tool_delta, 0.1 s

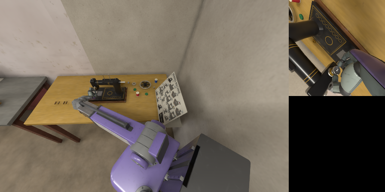R -465 718 636, -6 -13 99, 18 97 14, 11, tips 17 27 104, 17 70 106, 6 36 87, -9 31 78, -18 32 70. Base. Head -55 52. Camera 1669, 0 79 62, 100 0 0

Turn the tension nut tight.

R500501501500493440499t500500500i499500500m500500500r500499499l500500501 B500500500
